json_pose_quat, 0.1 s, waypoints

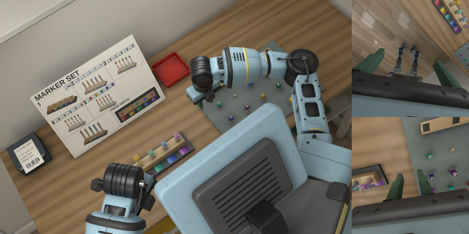R 487 -423 126, 0 0 -100, -49 -87 0, 32. L 423 54 423, 0 0 -100, 0 -100 0, 110. Base. Camera 92 228 1481, 30 -36 -88, -89 -43 -13
{"right": {"position": [0.487, -0.423, 0.126], "rotation": [0.001, -0.967, 0.256, -0.001], "gripper": 0.032}, "left": {"position": [0.423, 0.054, 0.423], "rotation": [0.000, 1.000, 0.000, 0.001], "gripper": 0.110}, "base": [0.000, 0.000, 0.000]}

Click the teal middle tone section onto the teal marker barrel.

{"right": {"position": [0.463, -0.474, 0.095], "rotation": [-0.002, -0.967, 0.256, -0.004]}}
